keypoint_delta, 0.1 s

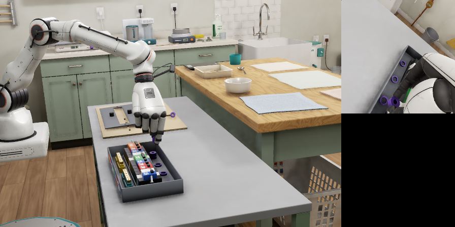R -78 493 1442, -7 98 21, 25 22 -94, 6, tips 22 48 176, 22 86 178, 10 64 89, -15 61 79, -31 59 72. Base. Camera 605, -1 27 96, 100 5 0

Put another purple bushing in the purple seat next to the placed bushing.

R502533486504503490500499502t502515496i503486495m500500500r500500500l501500500 B500500500
